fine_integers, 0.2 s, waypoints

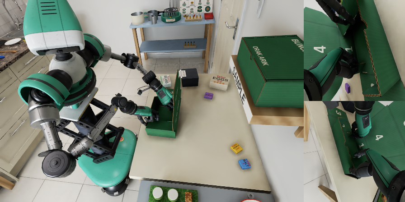R 457 -91 76, 10 -15 -98, 77 64 -2, 55, tips 20 38 125, 24 107 124, 6 108 123, -10 40 66, -21 39 59. L 568 79 47, 44 34 -83, -47 87 10, 0, tips 14 -38 123, 25 -51 124, 5 -49 125, -10 -43 56, -22 -42 51. Base. Camera 681 -637 784, -23 69 -69, 97 20 -11
45654,-9143,7629,12715,27013,-1426,5463,1984,3800,12487,2393,10701,12381,645,10825,12321,-961,4005,6586,-2139,3927,5938,56759,7938,4730,-5965,25184,3178,0,1380,-3778,12322,2476,-5124,12412,509,-4866,12494,-1007,-4258,5559,-2193,-4173,5075,0,0,0

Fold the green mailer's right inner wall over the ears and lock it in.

45811,-9515,6367,12945,27213,-1977,5180,1906,3952,12402,2397,10699,12416,611,10597,12517,-1006,4010,6610,-2086,3950,5922,56871,7912,3833,-5945,25318,3266,0,1941,-6902,10813,2041,-4033,11914,466,-3583,11779,-1019,-4280,5537,-2134,-4131,5115,10,-11,-1
